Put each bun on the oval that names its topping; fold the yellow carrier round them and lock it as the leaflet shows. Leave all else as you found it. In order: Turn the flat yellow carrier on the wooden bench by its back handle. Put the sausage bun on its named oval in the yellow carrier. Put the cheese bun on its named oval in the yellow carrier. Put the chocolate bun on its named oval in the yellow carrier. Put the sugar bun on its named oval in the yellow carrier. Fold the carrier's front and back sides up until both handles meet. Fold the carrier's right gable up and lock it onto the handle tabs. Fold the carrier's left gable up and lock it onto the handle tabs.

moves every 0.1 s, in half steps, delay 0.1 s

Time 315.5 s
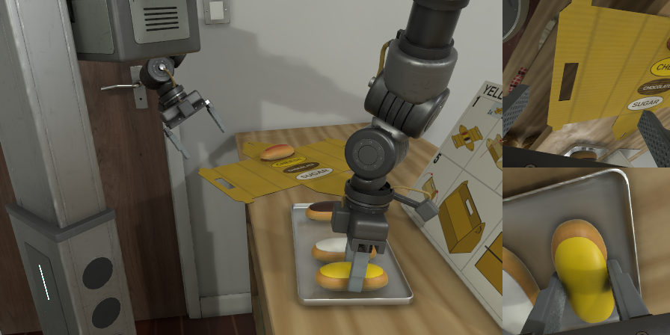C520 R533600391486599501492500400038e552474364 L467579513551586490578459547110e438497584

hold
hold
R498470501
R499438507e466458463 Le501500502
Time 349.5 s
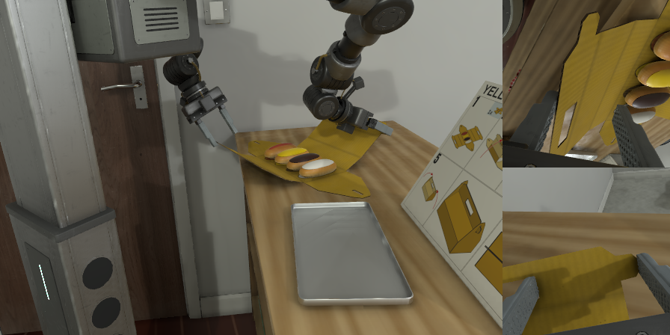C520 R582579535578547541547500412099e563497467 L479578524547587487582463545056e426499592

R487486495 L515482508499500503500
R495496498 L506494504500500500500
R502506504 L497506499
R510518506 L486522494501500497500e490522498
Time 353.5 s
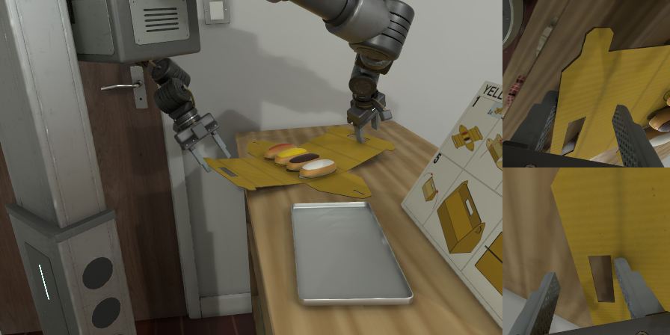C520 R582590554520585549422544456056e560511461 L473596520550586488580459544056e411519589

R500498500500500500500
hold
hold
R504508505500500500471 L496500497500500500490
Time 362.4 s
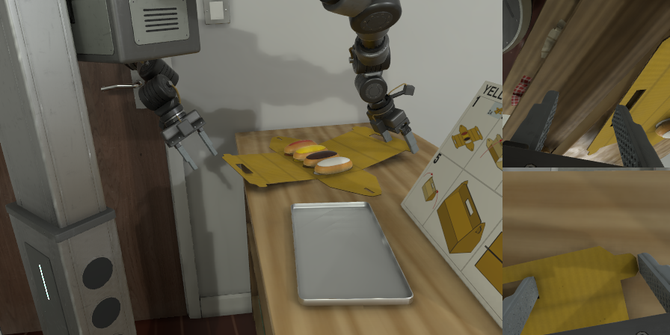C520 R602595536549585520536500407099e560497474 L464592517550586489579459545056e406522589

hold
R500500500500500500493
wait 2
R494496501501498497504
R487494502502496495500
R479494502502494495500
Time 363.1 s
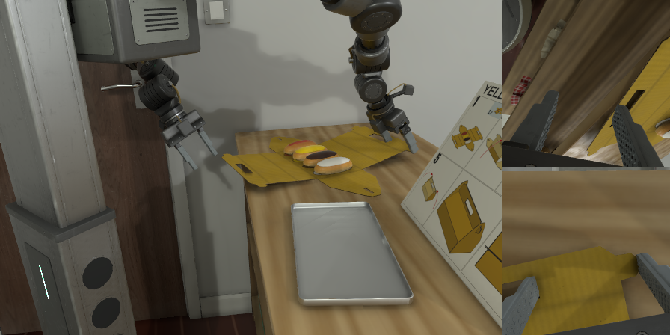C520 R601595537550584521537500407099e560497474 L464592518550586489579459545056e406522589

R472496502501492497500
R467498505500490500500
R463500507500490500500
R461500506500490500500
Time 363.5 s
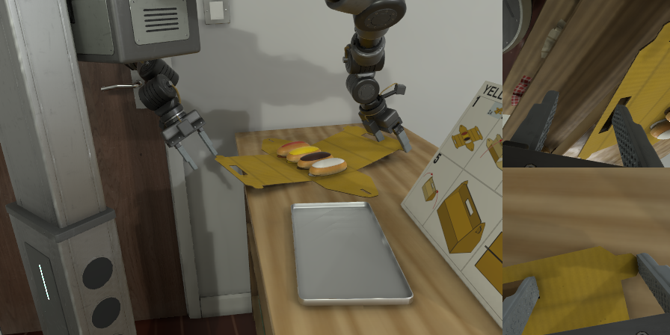C520 R595594537550583524542500409099e561496472 L464592517550586489579459545056e406522589

R461500506500490500500
R464500504500490500500
R469500504498492501500 L502502499
R477500502498494501500 L509510500
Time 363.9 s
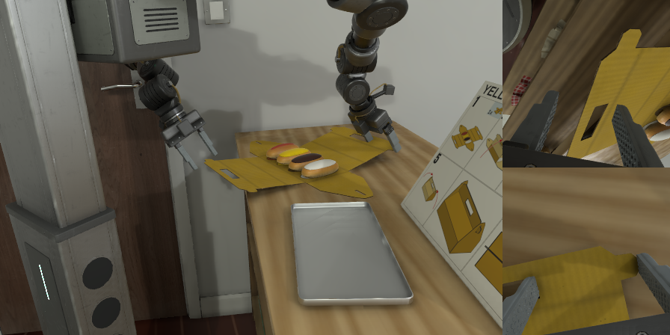C520 R588594538549583527547500412099e562495472 L464592518550586489579459545056e406522589

R486500503 L520520499
R492500502499498498500 L530532501
R496498500 L533534499
R497496499500498496500 L525520501
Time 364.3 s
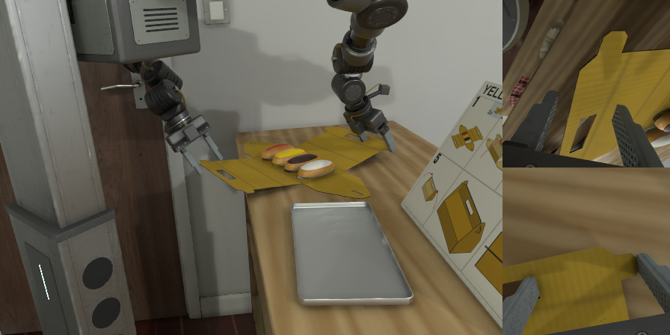C520 R586594539548583527549500413099e562495472 L469598518550586489580459545056e407524586

R499492498501498493500 L514500502
R498488496504498489500 L508482503
R496482495506498484500 L506472504
R493476495510498480500 L509464505e526470512
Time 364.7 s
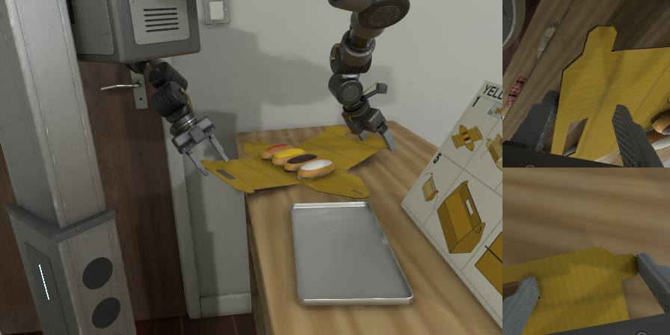C520 R586592538553579530549500413099e562495471 L471596518550586489580459545056e409523587

R491472495513498476500 L510458506498500501500e533460513
R488468495513498472500 L513456509e539456512
R486466494514498469500 L516454510499500503500
R482464491516498468500 L519454511
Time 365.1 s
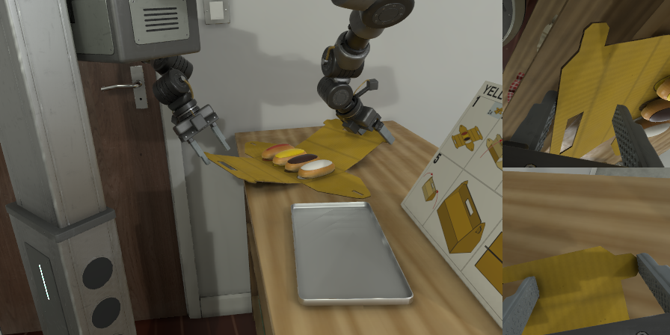C520 R584586537566565537549500413099e563495469 L474588519549586488580460545056e416515589

R479462488516498468500 L521452512499500503500
R478464486513498472500 L524454513497500504500
R476466487509498478500 L527456514497498504500
R474468488505498487500 L528458517498498505500
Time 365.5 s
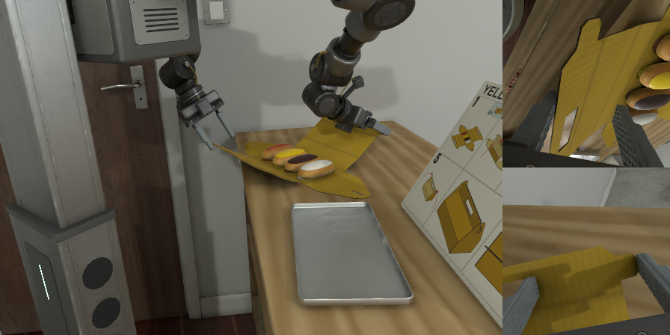C520 R580579535577547543549500413099e563495469 L478579522547587487581463546056e424505591

R474470488 L531460518498500505500
R476474487 L531464518496500506500
R479478488 L529472515496500506500
R480482490 L527478514496500506500
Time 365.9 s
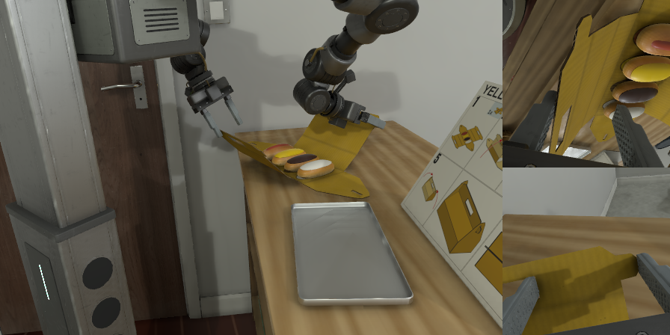C520 R576574533578545543548500413099e565497464 L483572525544589485582467546056e428496592

R483486493 L521482512498500505500
R492492497 L510492506
R504502503 L496504497501500497500
R513514509 L481516489502500495500
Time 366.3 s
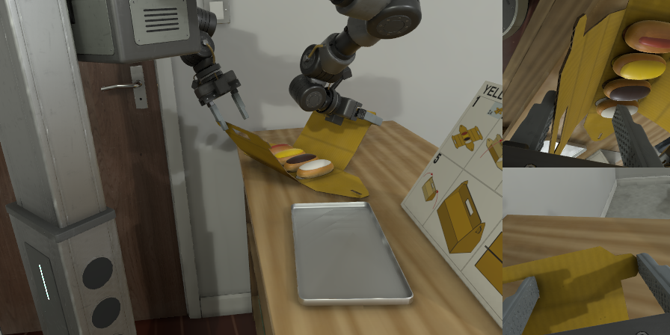C520 R575573532578545543549500413099e565499463 L486570526542589484583469547056e430493592

R520522515 L471526485504500494500e488530497
R526528516497498504500 L464536482505500493500e483542497
R528532516495498507500 L464542480505500491500e475552494
R523530511493498512500 L469540482504500494500e471554496
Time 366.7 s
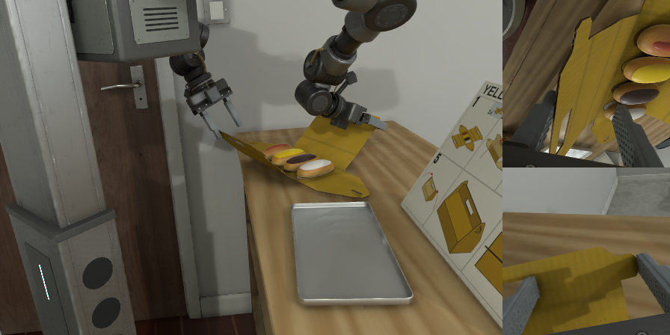C520 R579578535577547543549500413099e563495469 L480576523546588487581464546056e426501591

R517526507490500516500 L476532487e473544495
R512520507489500519500 L482528491501500497500e473538495
R512520505487500520500e502496499 L485528492501500497500
R514526506485500523500 L484534490503500496500
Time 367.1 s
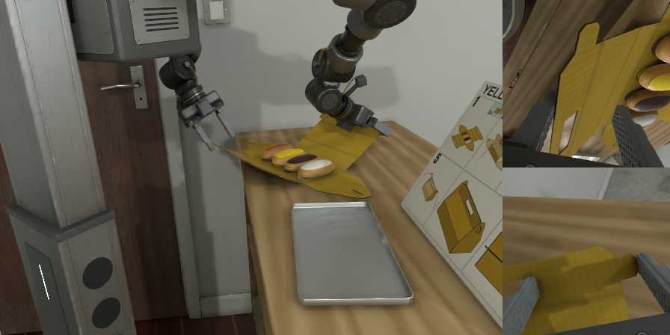C520 R582583536570559540549500413099e564494468 L476583520548587488580462545056e421509590

R512530507485500525511 L482536491
R509522505490500520500 L486530494
R503508501 L494516496
R491490495497500504500 L496508497499500498500
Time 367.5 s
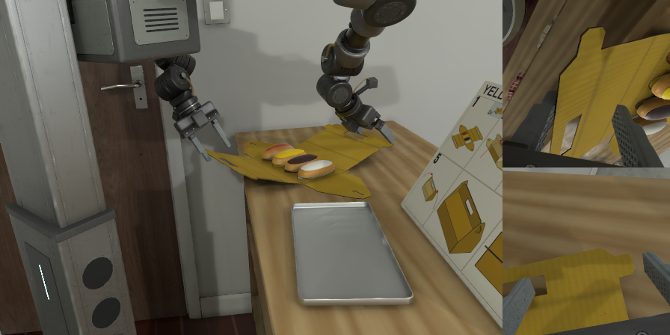C520 R584587537562570535549501413110e564494468 L473588519549586489580460545056e416516588

R481478489 L497506499
R483478493 L497506499
R491490495
hold
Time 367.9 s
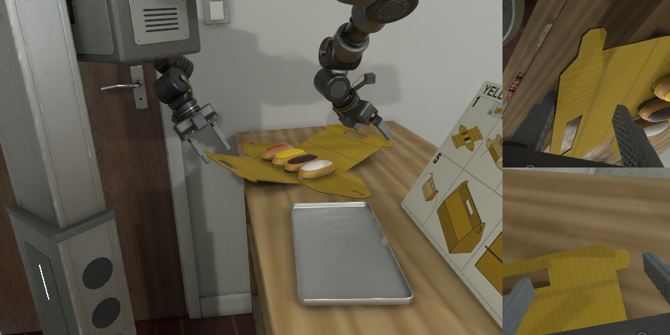C520 R581583536561571535549500413110e565492467 L473589519550586488580460545056e414517588

hold
hold
hold
R491492495504504503460
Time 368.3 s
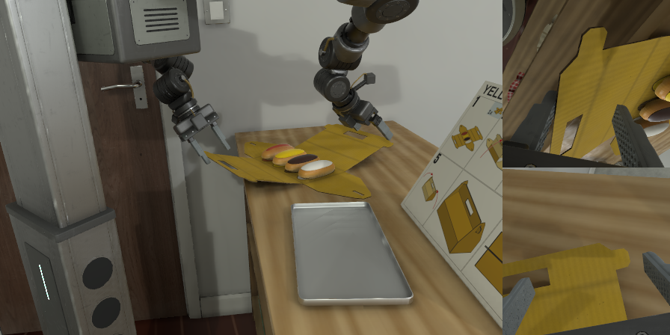C520 R582584536561571535549500413110e565492467 L473589519550586488580460545056e414517588

R486484494506510508460
R487486495513522518460
R494492501518532529460 L500500500
R497498508525540537469
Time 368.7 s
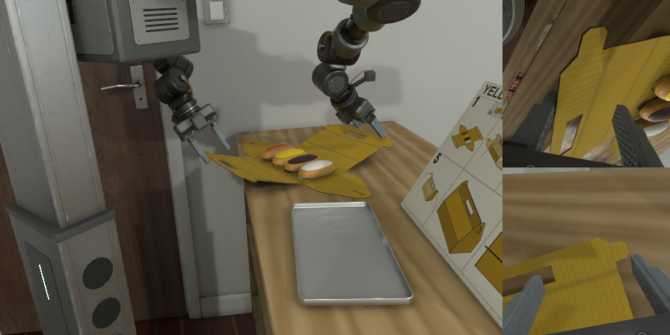C520 R579582535558575533537512408073e566493465 L473589519550586488580460545056e414517588

R498500514529544541500
R498502519529546541500
R496500524530548543500e500510491 L500502500
R497500526530548543500
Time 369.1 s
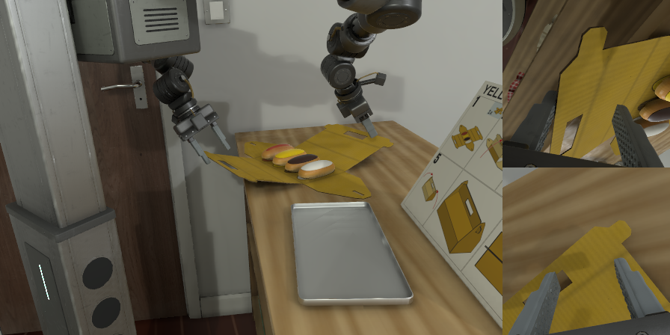C520 R579582539545583532501536407056e566496462 L473589519550586488580460545056e414517588

R499498530532546542500
R497500530530546543500
R499500534530546543500
R497500535530548543500
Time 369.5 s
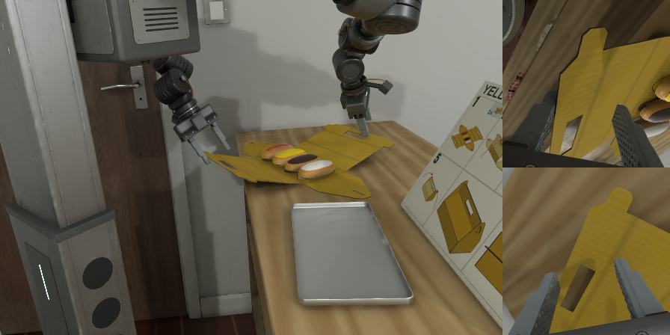C520 R578582545531587537461548421056e566499460 L473590519550586488580460545056e414517588

R499498534531546541500 L500502500
R497496530527542538500
R500496522522534532500
R500498518519526524500
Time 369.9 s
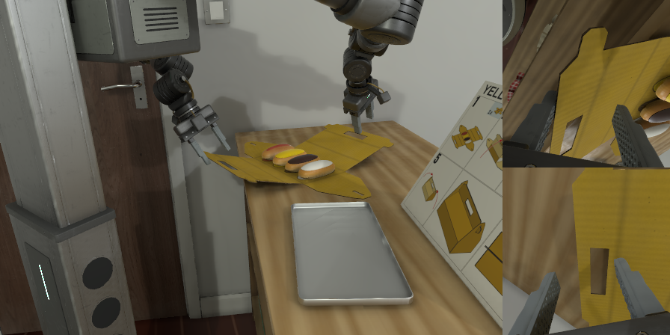C520 R578581551521587546429545446056e564504459 L473590519550586488580460545056e414518588

R499498512513520518500
R498500505507512510500
hold
hold
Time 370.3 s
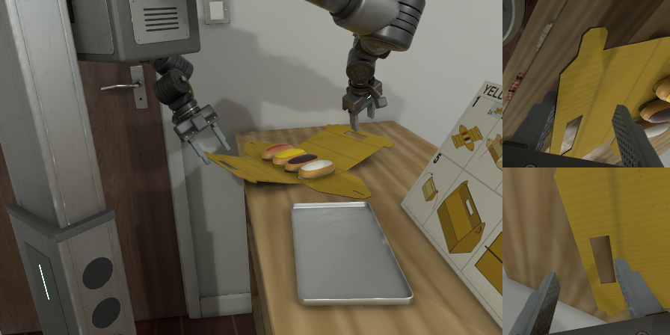C520 R578581552518585549421542456056e564506458 L473590519550586488580460545056e414518588

hold
R504516505502498499471 L496502497502500499490
R511530508501498497500 L494504496
R512542512501500497500 L494504496
R513542514501500497500 L495504498
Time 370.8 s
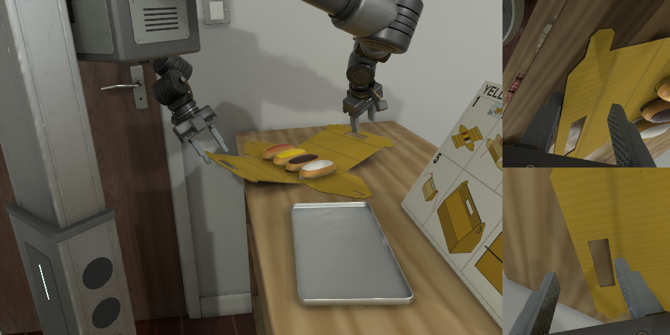C520 R579585553518585550421543456049e562508459 L472590518550586489580459545046e413519588

R511542517
R509538518
R507532519
R505524515
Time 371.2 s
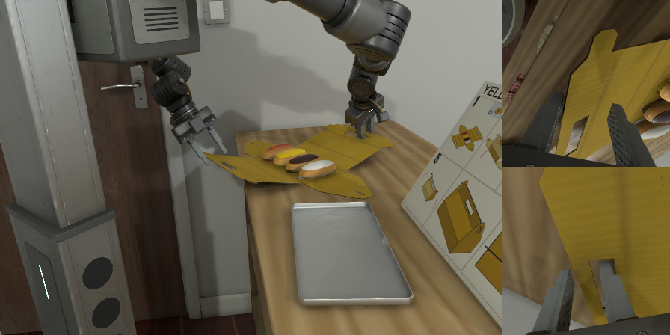C520 R581593556519585550422544456027e558512465 L472591518550586489580459545046e413519588

R504512509
hold
R500500500
R499500498500500500487
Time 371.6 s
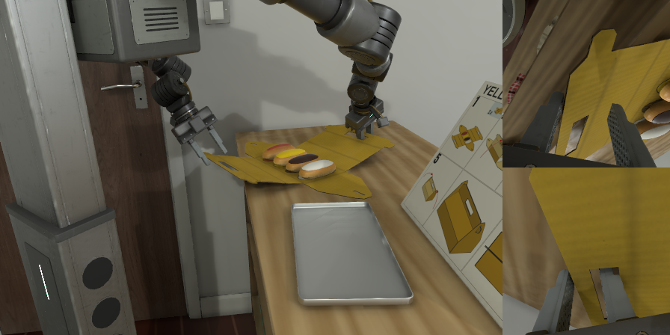C520 R582595558519585550422544456027e557512467 L472591518550586489580459545046e413519588

hold
hold
hold
R498496501500500500497 L500498500500500500495
R494480496e512486492 L503490501
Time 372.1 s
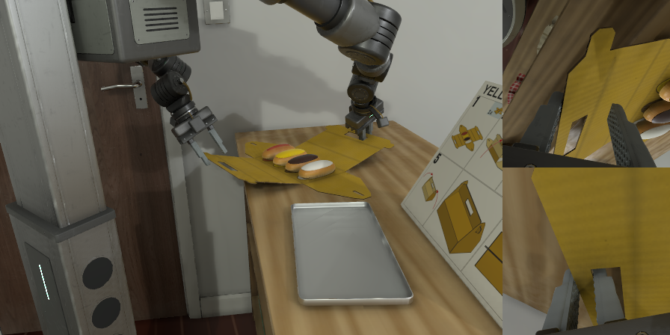C520 R582595558519585550422544456015e557512467 L472591518550586489580459545046e413519588

R486462494e521478483 L508478503498500501495
R479448488497500504500 L514462506
R472444484496500506500 L520450508497500504494
R470440484495500509500 L525446515498500505500
